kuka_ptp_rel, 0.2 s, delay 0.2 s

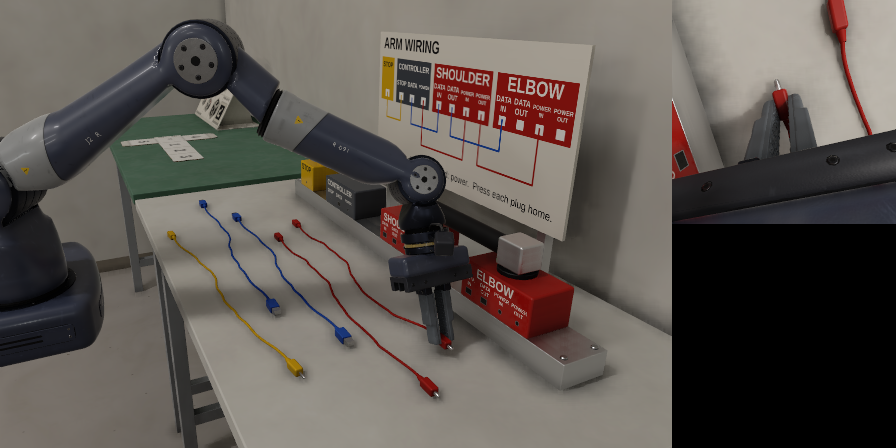R joints 27 66 49 -23 57 74, 609 -356 29, 0 -37 -93, -100 0 0, 12. Torso joints 529. Base. Camera 171 -921 467, 40 84 -36, 90 -43 0

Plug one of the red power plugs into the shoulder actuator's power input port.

PTP_REL {A1 -2.29, A2 -6.62, A3 8.29, A4 2.41, A5 -5.19, A6 -12.69}
GRIP(0.0)
